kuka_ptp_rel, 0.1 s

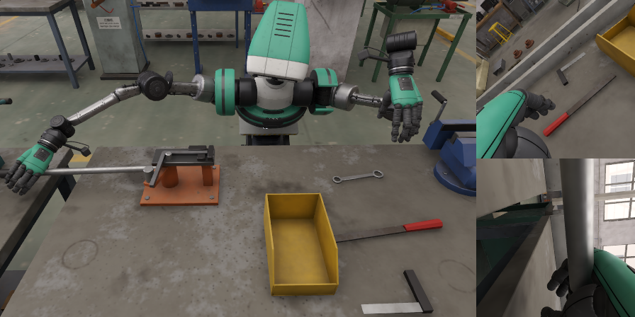R joints -23 128 -29 41 -114 -32 -134, 602 -818 46, 38 -65 -65, 92 27 27, 21, tips 15 29 125, 21 65 125, 4 65 125, -12 65 122, -27 68 109. L joints 121 46 -42 91 69 -115 32, 565 264 242, 1 0 -100, -100 -1 -1, 96, tips 15 12 123, 21 -106 124, 4 -106 125, -13 -107 122, -28 -104 102. Torso joints 75. Camera 1270 -163 707, -77 1 -64, 1 100 0

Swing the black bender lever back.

R: GRIP(5.5)
